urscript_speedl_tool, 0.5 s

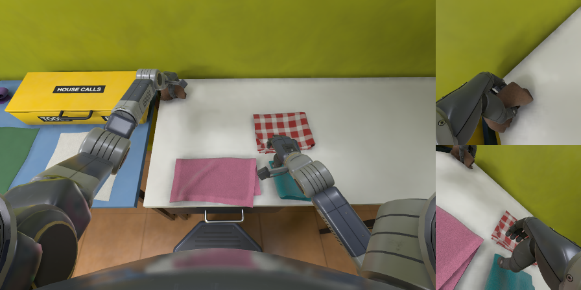R 189 622 290, -2 98 18, -9 -18 98, 50, tips 15 14 125, 21 79 125, 4 79 125, -13 80 121, -28 82 110. L -191 673 624, 1 100 8, -15 8 -99, 25, tips 15 -26 125, 21 -66 126, 4 -66 126, -13 -61 122, -27 -62 109. Base. Head 0 62. Camera 1475, 0 88 47, 100 0 0

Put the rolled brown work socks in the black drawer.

speedl(in_tool([0.000, 0.000, 0.000, 0.00, 0.00, 0.00]), a=5) # right
rq_move(121) # right
set_thumb([0.000, 0.000, 0.000]) # right
set_index([0.000, 0.000, 0.000]) # right
set_middle([0.000, 0.000, 0.000]) # right
set_ring([0.000, 0.000, 0.000]) # right
set_little([0.000, 0.000, 0.000]) # right
speedl(in_tool([0.005, 0.008, -0.069, 0.01, 0.00, -0.01]), a=5) # left
rq_move(199) # left
set_thumb([0.000, 0.000, 0.000]) # left
set_index([0.000, 0.002, -0.002]) # left
set_middle([0.000, 0.000, 0.000]) # left
set_ring([0.000, 0.003, 0.000]) # left
set_little([0.000, 0.002, 0.000]) # left
set_base([0.000, 0.000, 0.000])
set_head([0.00, 0.00])
